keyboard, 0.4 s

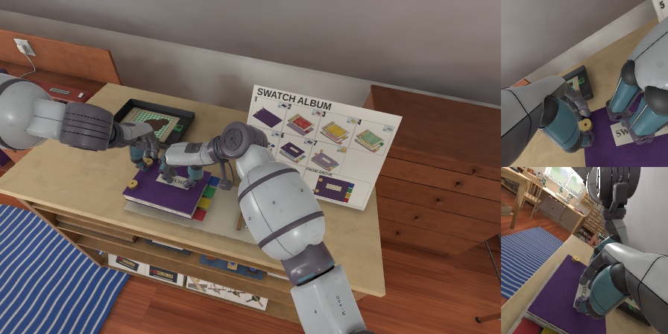R -158 573 416, -27 96 7, -93 -28 24, 26, tips 21 35 153, 30 81 154, 6 81 154. L -265 579 488, 1 100 -1, -9 -1 -100, 30, tips 21 -33 153, 34 -83 155, 9 -84 154. Base. Camera 672, 6 77 64, 100 -7 0

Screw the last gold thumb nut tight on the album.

R> z4 L> r1 i1 q34 x18 thumb 0 -6 0 index 0 10 0 middle 0 8 0
